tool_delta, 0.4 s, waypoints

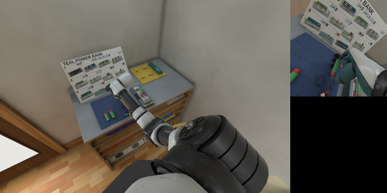R -171 622 579, 0 100 1, -53 -1 85, 40, tips 15 8 124, 14 83 126, 6 44 66, -9 40 59, -21 39 54. Base. Head -46 48. Camera 1523, 0 75 67, 100 0 0

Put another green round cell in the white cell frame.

R389483499500501500486t500515499i502485499m500501497r500501499l500500499 B500501499
